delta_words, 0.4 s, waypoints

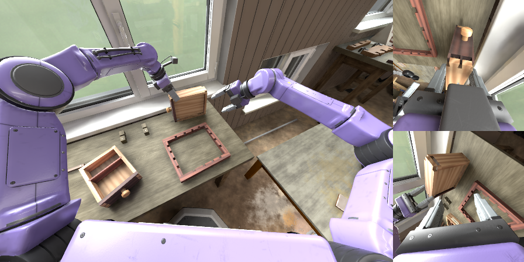R 107 400 466, -65 71 29, 65 71 -28, 73. L -109 411 545, 39 91 14, -35 0 94, 57. Base. Head 3 53. Camera 584, 0 79 61, 100 0 0

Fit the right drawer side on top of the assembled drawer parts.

R right 0 L down 10 tipaway 0 close 10 B500500500
